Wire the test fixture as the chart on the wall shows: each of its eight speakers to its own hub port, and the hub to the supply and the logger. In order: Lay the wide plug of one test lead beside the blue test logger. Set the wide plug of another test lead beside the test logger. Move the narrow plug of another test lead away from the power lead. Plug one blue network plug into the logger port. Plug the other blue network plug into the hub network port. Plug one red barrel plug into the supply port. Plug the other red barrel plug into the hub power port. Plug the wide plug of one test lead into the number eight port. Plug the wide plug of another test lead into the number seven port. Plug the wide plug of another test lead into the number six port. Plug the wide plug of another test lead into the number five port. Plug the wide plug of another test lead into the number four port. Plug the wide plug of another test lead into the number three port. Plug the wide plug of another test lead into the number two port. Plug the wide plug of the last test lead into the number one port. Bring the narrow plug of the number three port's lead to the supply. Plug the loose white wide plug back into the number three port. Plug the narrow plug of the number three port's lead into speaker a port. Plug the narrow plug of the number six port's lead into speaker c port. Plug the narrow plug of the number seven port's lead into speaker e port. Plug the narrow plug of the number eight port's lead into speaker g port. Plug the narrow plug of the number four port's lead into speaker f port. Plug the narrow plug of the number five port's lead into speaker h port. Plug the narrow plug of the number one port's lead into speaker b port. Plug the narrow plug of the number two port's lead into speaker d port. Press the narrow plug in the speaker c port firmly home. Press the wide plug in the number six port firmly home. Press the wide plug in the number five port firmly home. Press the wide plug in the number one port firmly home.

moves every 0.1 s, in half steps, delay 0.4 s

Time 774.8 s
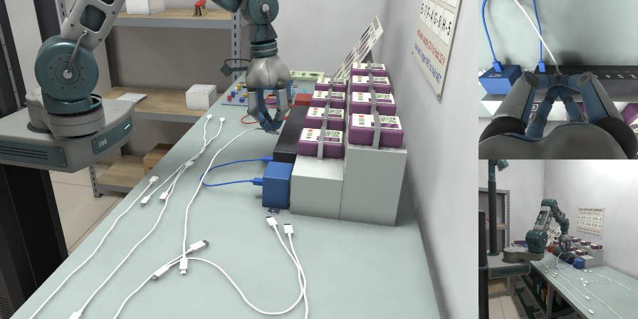C526 R523591486513599496585491552008t500484658i516500659m500511657r491500658e454494468

R499506502
hold
R500504500t500506497i490500495m500492496r508500496
Rt500507497i488500495m500491496
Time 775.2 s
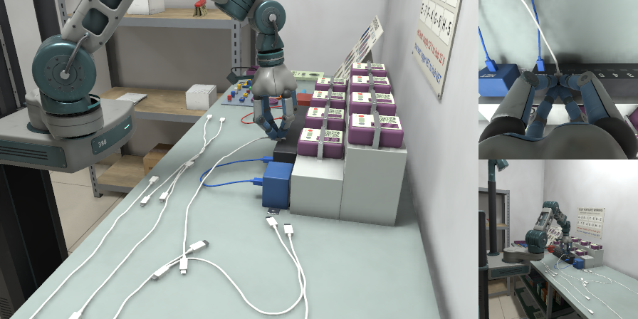C526 R525594485513599496585491552008t500484658i516500659m500511658r491500658e455496469

Rt500508496i487500494m500490494r510500494
Rt500497499i502500500m500489494r511500494
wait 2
Rt500497499i502500500
Rt500497499i502500500
